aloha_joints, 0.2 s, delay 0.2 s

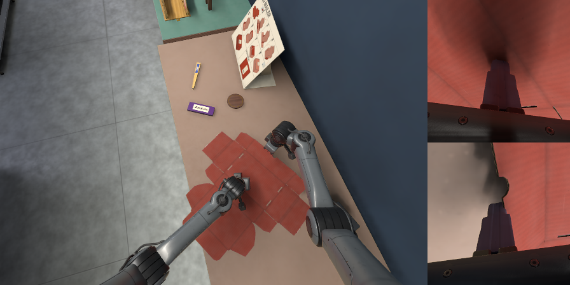R joints 22 11 -5 57 -44 -73 -3, 522 -270 46, 1 -1 -100, -72 69 -1, 0. L joints 4 -8 -47 67 6 -51 42, 377 -132 18, 29 -28 -91, 4 96 -28, 0. Torso joints 598. Base. Head 0 69. Camera 216 0 925, 36 0 -93, 0 -100 0
[0.066, -0.138, -0.818, 1.170, 0.097, -0.898, 0.732, 0.00, 0.384, 0.185, -0.091, 0.990, -0.760, -1.279, -0.050, 0.00, 0.598, 0.000, 0.000, 0.000, 0.001, 1.200]

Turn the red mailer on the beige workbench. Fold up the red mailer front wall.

[0.073, -0.143, -0.822, 1.134, 0.102, -0.868, 0.734, 0.00, 0.258, 0.103, 0.007, 1.233, -0.882, -1.444, 0.040, 0.00, 0.597, 0.000, 0.000, 0.000, 0.000, 1.200]
